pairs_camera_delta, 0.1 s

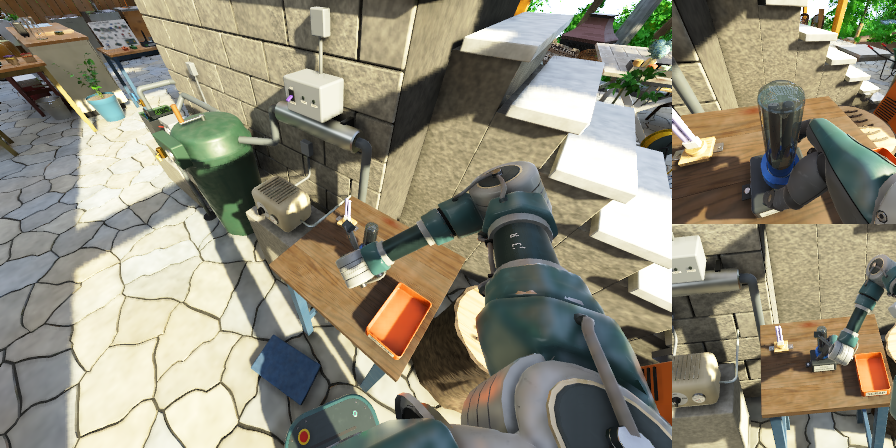R 105 93 728, -17 15 97, 95 -23 20, 73, tips 15 2 125, 24 91 126, 6 91 126, -10 41 64, -22 40 57. Base. Camera 688, 0 -66 -75

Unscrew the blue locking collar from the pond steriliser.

position x=-3 y=+0 z=+0 rotation rx=+0.0 ry=+13.3 rz=+14.3 grip=+1 thumb thumb_x=+0 thumb_y=+0 thumb_z=+0 index index_x=+0 index_y=+1 index_z=+0 middle middle_x=+0 middle_y=+1 middle_z=+0 ring ring_x=+0 ring_y=+0 ring_z=+2 little little_x=+0 little_y=+0 little_z=+2 | base forward=+0 left=+0 turn_left=+0.0
